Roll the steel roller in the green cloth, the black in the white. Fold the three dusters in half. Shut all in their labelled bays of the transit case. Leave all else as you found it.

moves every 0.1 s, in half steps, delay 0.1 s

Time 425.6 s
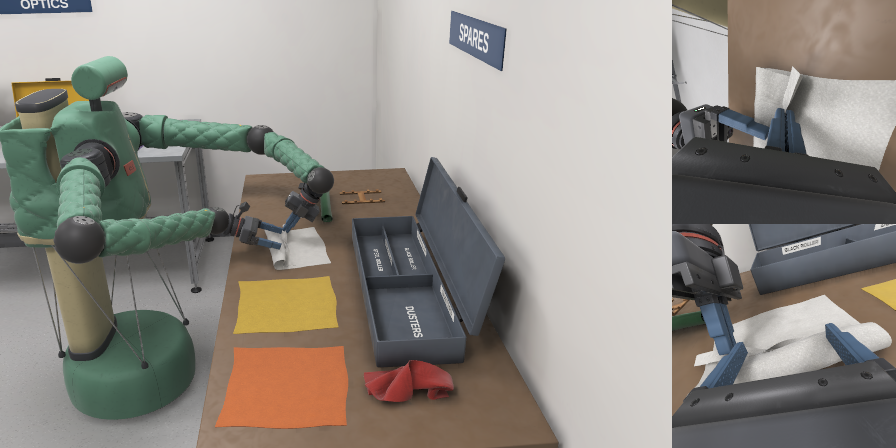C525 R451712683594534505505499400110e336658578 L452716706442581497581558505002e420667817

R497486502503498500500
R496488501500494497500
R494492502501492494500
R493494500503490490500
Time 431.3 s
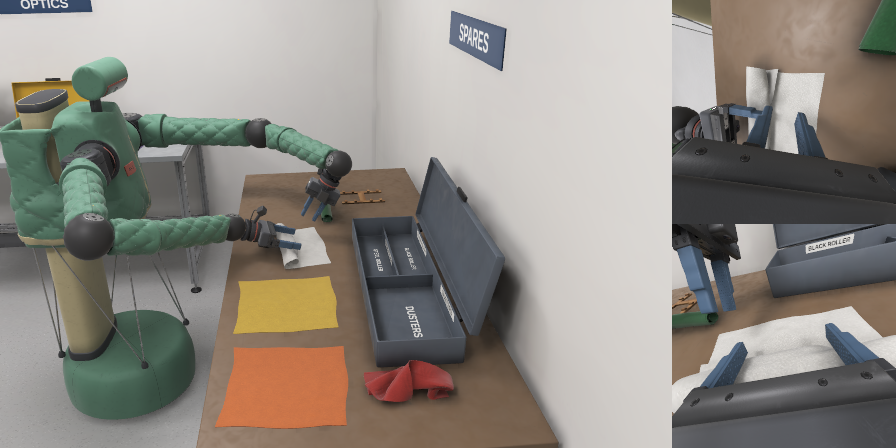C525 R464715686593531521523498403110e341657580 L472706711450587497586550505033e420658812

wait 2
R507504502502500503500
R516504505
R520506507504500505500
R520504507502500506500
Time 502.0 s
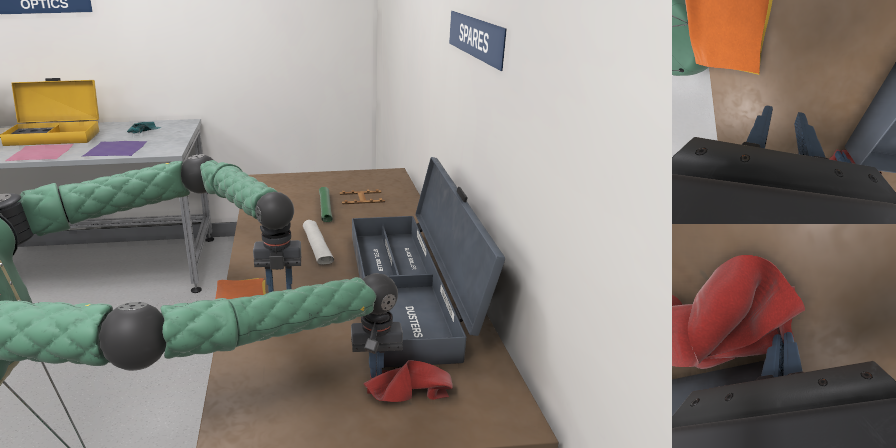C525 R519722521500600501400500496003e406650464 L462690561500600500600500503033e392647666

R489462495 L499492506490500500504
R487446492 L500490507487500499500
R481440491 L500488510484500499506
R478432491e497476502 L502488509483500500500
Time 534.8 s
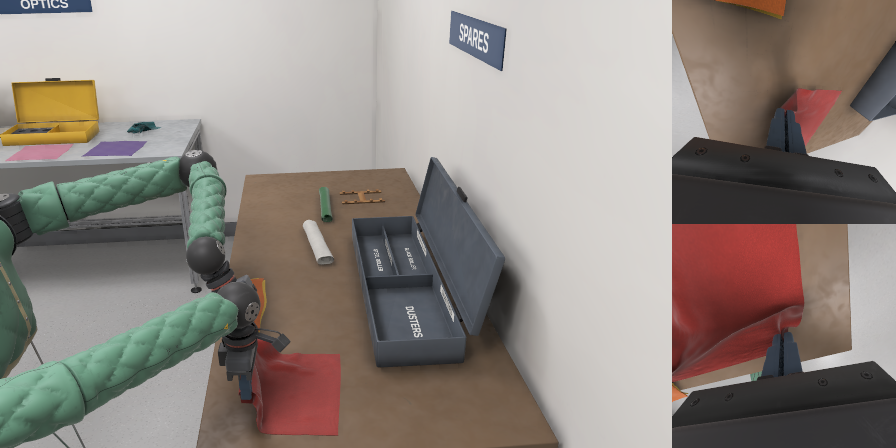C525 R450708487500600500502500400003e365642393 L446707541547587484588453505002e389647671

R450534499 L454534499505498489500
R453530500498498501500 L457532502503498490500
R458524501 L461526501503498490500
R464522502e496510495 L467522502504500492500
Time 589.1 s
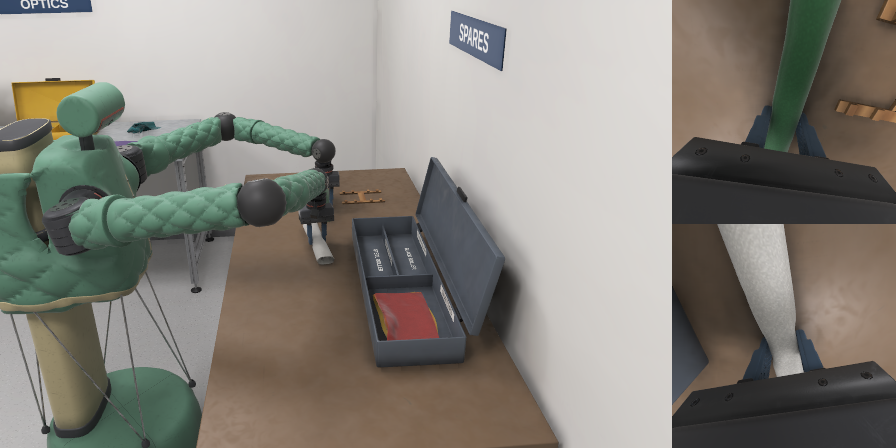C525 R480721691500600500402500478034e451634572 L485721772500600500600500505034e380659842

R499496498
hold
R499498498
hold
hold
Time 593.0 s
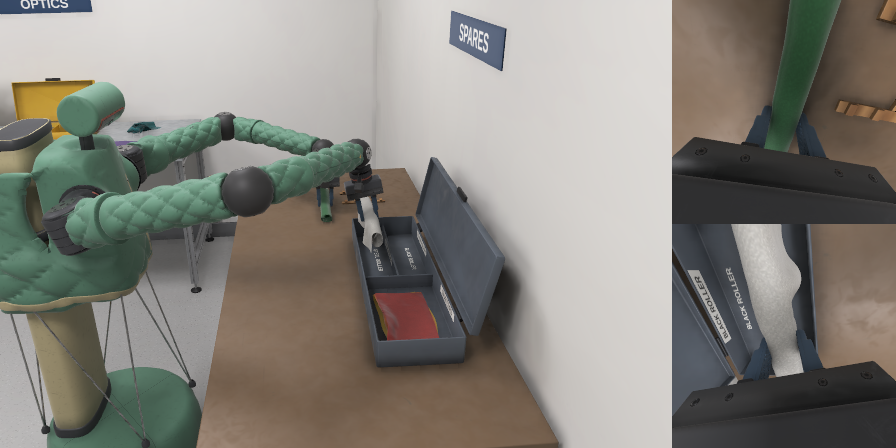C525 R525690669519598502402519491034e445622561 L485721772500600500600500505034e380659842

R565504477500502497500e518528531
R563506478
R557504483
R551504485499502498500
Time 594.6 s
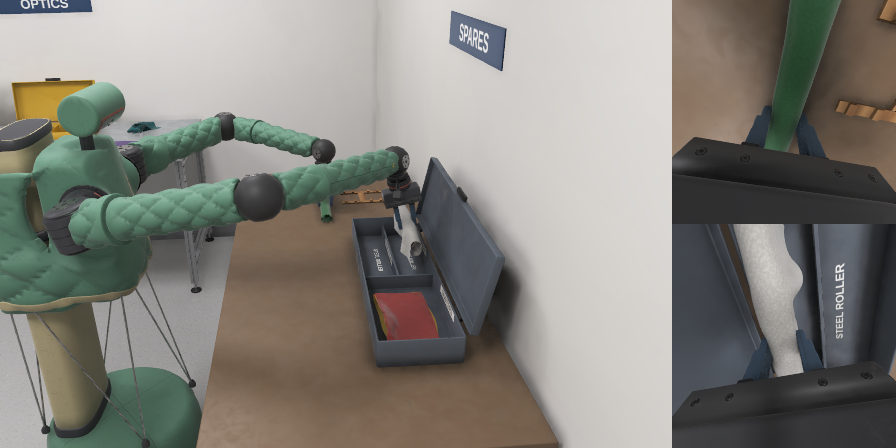C525 R552693661521598501402521493034e449629571 L485721772500600500600500505034e379659842

hold
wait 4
R498502497502500499500
R500510497500500497500
R505522496501500494500
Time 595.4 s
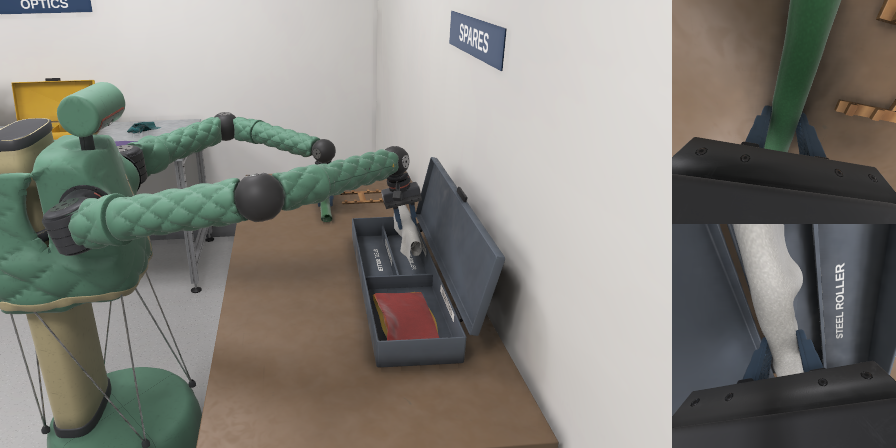C525 R552694661521598502403521493034e449630571 L485721772500600499600500505034e379659842

R507532500501500494500
R508540497501500494500
R506542498501500494500e511530519
R503540498
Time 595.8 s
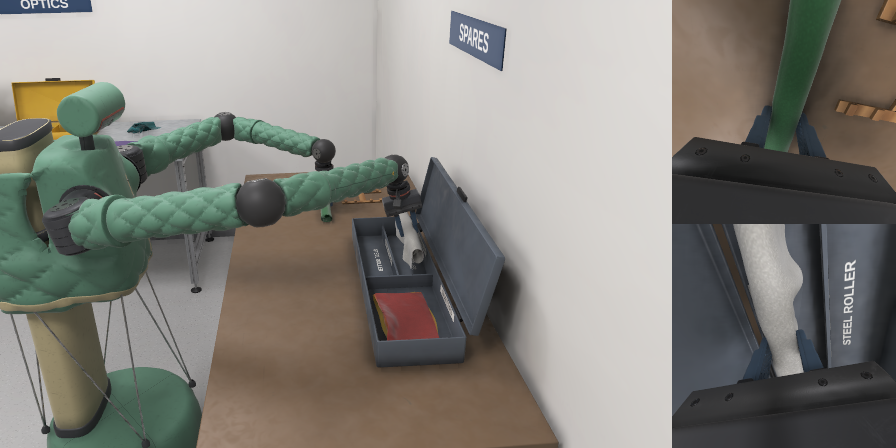C525 R554701661525597502403525493034e450633570 L485721772500600500600500505034e379659842

R500534500
R499528498
R499518498
R498512497
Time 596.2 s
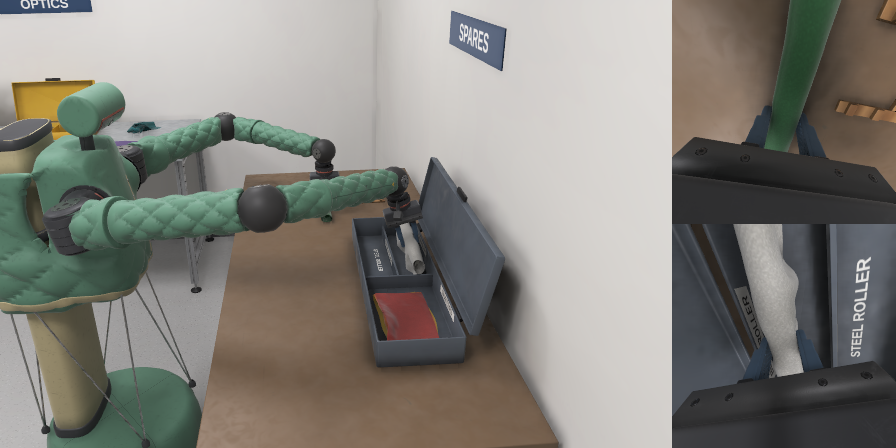C525 R555710661526597502404526493034e451637570 L485721772500600499600500505034e379659842

R496508498
R489508498
R483508497
R480508497
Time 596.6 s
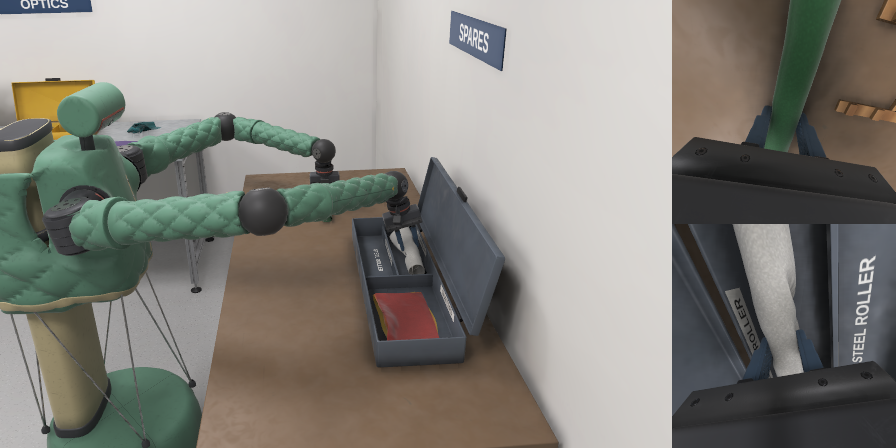C525 R554712661526597502404526493034e451638570 L485721772500600500600500505034e379659842

R482508496501500504500
R486510498500500510500
R492514499499500513500
R496516501499500516500e514524542
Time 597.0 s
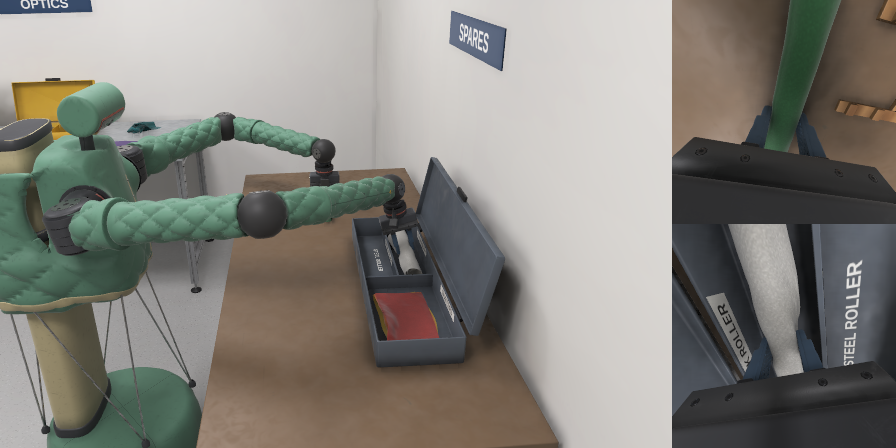C525 R551715661523597502403523493034e451640569 L485721772500600500600500505034e379659842

R499516498499500518500
R499512498499500516500
R496510498500500510500
R498504497 L498496497
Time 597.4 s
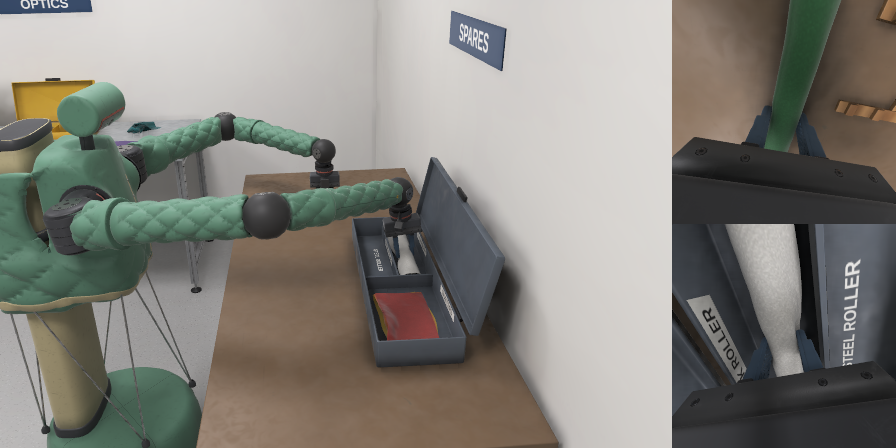C525 R551719661511599501401511493034e453643574 L485721772500600499600500505034e379659842

R498500497
R499500498
hold
hold
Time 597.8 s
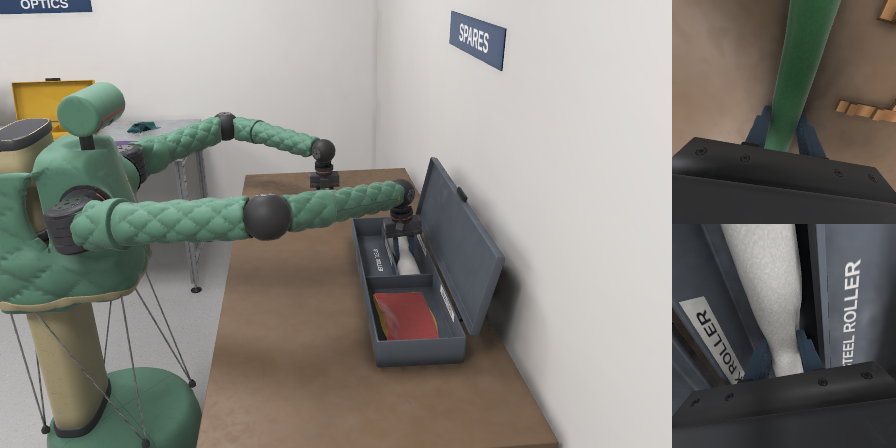C525 R551720661509600501401509493034e453644574 L485721771500600500600500505034e379659842

hold
R500500497500500500510
R502500499500500500516
R502500499
R502496499
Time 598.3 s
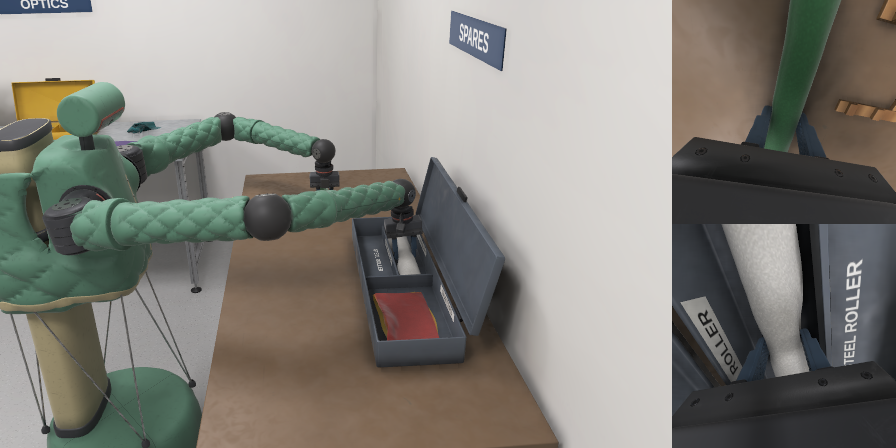C525 R551720661509600501401509493050e453644575 L485721772500600500600500505034e379659842

hold
R499494498
R499492498 L499492498
R499486498 L499488498
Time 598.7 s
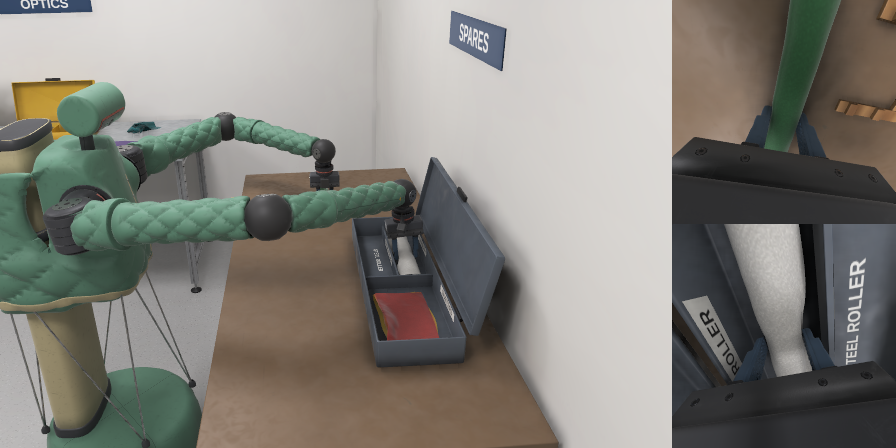C525 R551720661509600501401509493050e453644575 L485721771500600500600500505034e379659842

R496480498 L498478497499500498500
R496472498 L498466497500500497500
R495462496 L498454497500500497500
R495454496 L498444497502500496500e506482495
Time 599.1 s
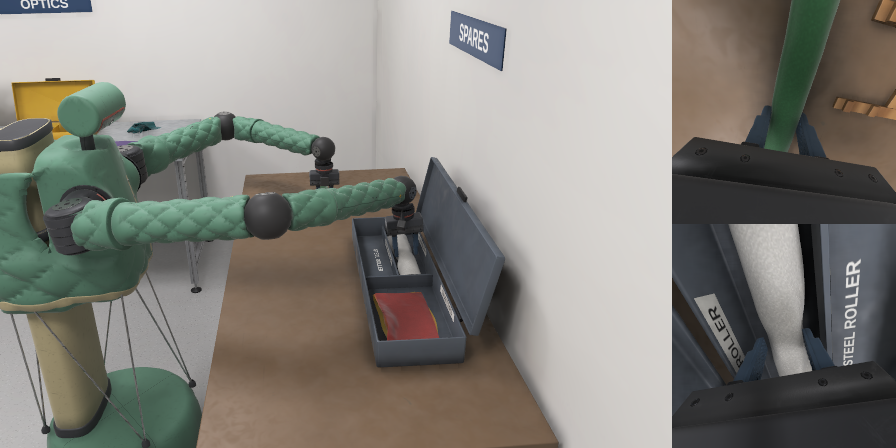C525 R551716661509600501401509493050e453642574 L485717771501600499600499505034e379658842

R494448495500500497500e501484514 L498440494501500494500e508480494
R491446494e497474510 L500436490501500494500
R490440493501500494500e500478503 L500436483501500494500
R488446491501500494500e497486500 L501442477500500493500
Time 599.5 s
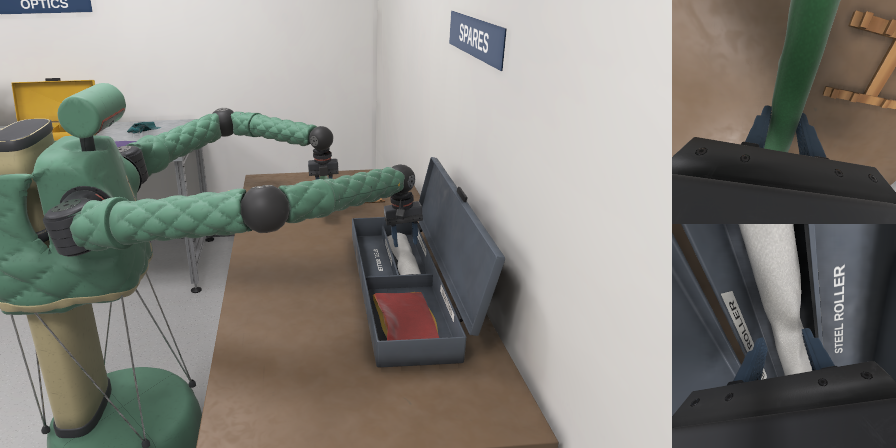C525 R551707661511599501401511493050e451637573 L486707770504600500600496505034e378654842

R488446491500500493500 L505444469500500493500
R488444491 L507448462501500492500
R488450491501500494500 L506456461501500492500
R491458492 L504464465500500493500
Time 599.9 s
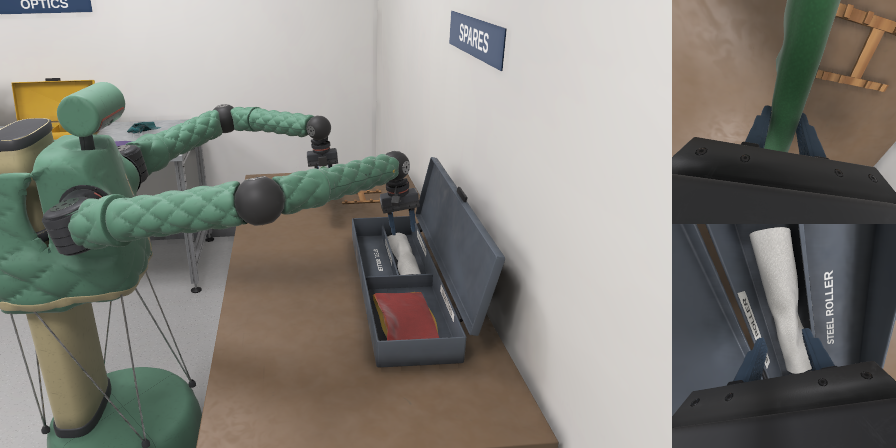C525 R548696659515599501401515493050e449631569 L487696765509600500599491505034e380650841

R492466493500500497500 L503472473500500493500
R493478498500500497500 L500482483
R496490498 L498490491
L499492496
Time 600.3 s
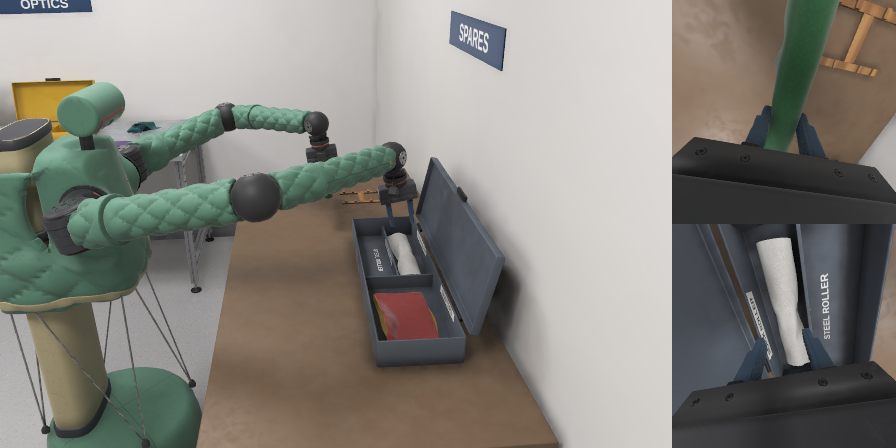C525 R547689658518598502402518493050e448628567 L487692759514599500599486505035e382649839

hold
hold
hold
R498494494 L500494493
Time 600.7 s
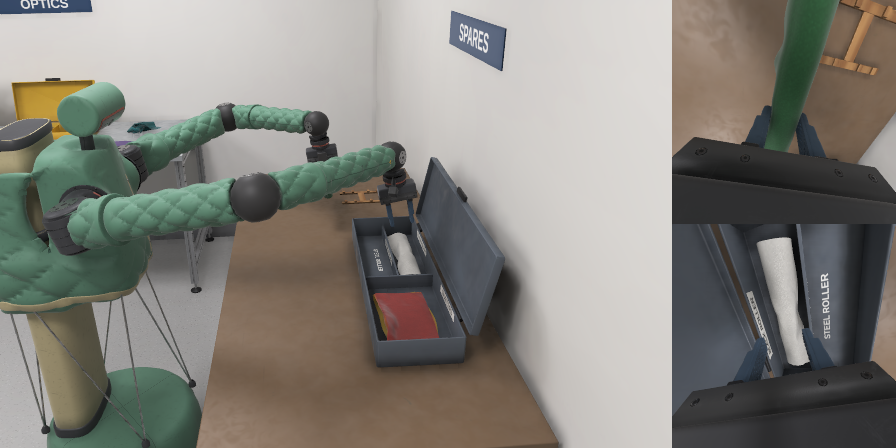C525 R547689658518598502402518493050e448628566 L488691759514599500599486505035e383649839

R497494490 L503494488
R497494482 L508494477
R498496477e502506503 L512492466500498497500
R496494468 L518492454
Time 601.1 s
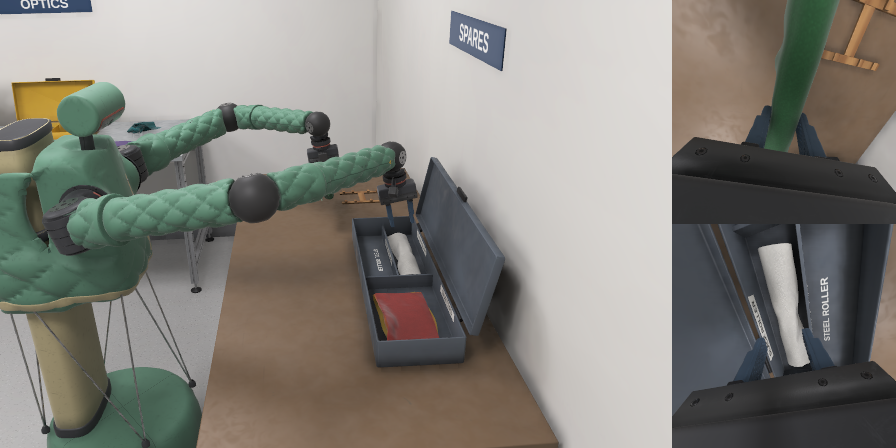C525 R547689656518598502402518493050e447628565 L489691756514599500599486505035e385648838

R497490462 L523492446500500497500
R497488455 L527492438e560494456
R499490451 L529492431500500497500e562492452
R498488450499500498500 L531490428499500496500e562498452
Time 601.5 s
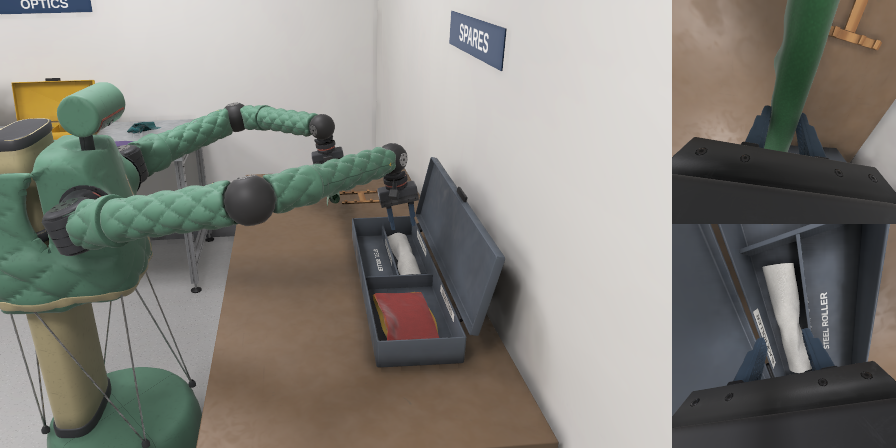C525 R547688648518598502402518493050e445627560 L495691745516599501599484506035e393647832

R498488450 L532488429e560498451
R494488452 L530490433500500497500e559500449
R496492451502500499500 L529492431500500497500e560498443
R499490451 L530492429500500497500
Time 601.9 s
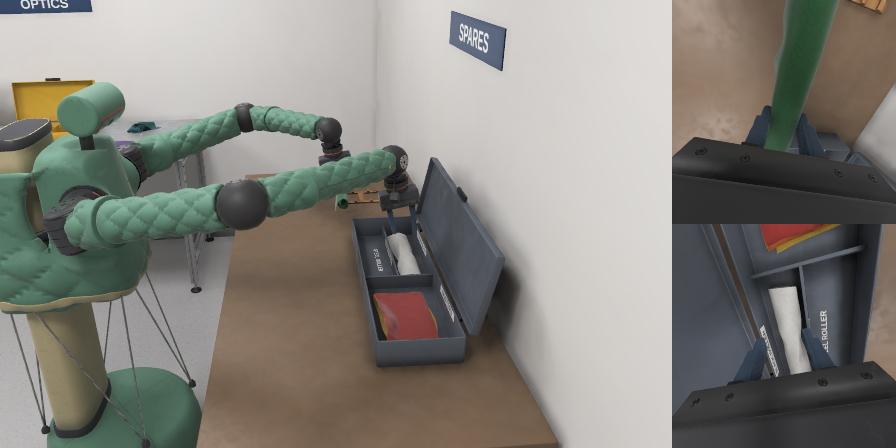C525 R547686637519598502402519493050e442626550 L503690729518598501598482506035e407645821

R498492450 L530492429500500497500
R497490452e499508488 L528492430499500496500
R497490452e496504488 L528492430
R497488452 L525494429500500497500
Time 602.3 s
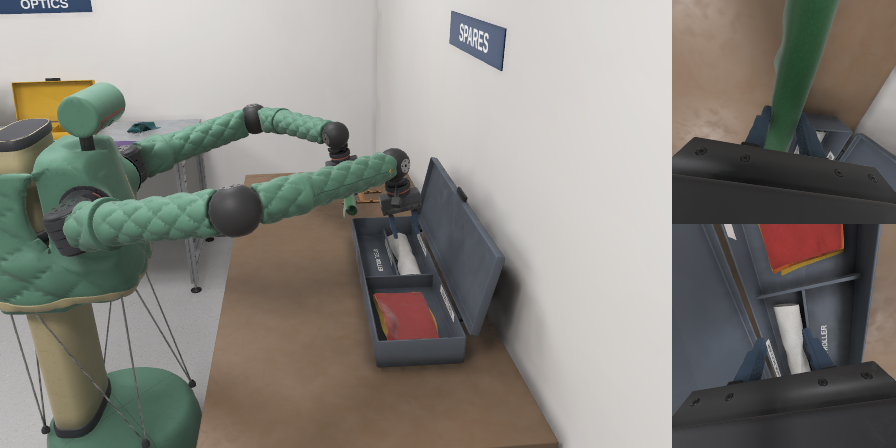C525 R547685628519598502402519493050e439626545 L509689716520598500598480506035e414644813

R496490451499500498500 L522496429
R498488450 L524498428e549502434
R498488450 L524498428e547502433
R497490452 L523498426e545502432
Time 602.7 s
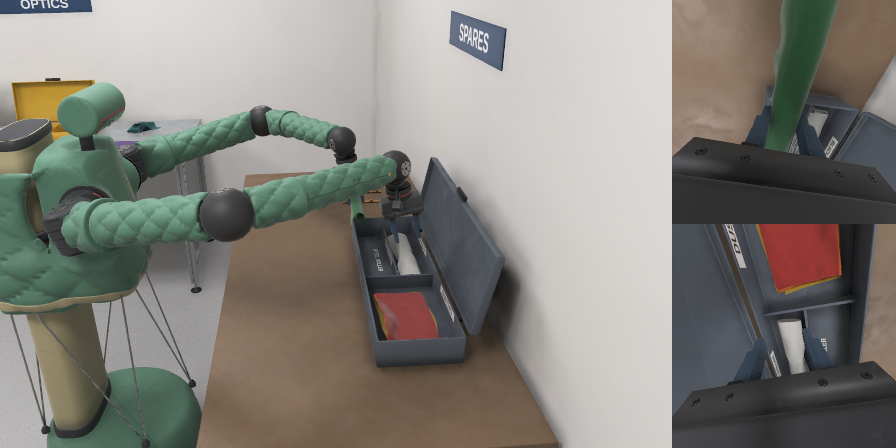C525 R547683618520598502402520493050e436626539 L514690701520598501598480506035e423643801

R496490454 L520500429
R497490455 L520500429
R498488454500500497500 L519500431
R498488454e495506489 L520500429499500498500
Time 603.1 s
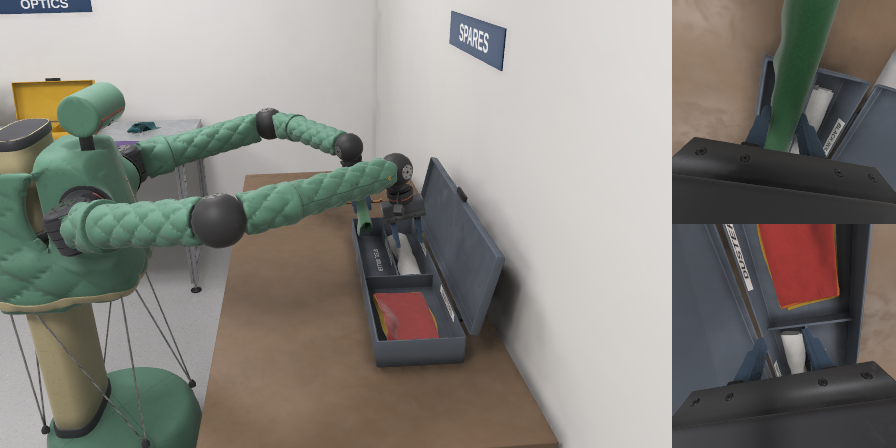C525 R547682608520598502402520493050e433626533 L519691686520598501598480506035e431642789

R496488454 L518500430
R495488456 L517500433e534506425
R496490461 L515500437e531506428
R498490467 L514498445e525508437
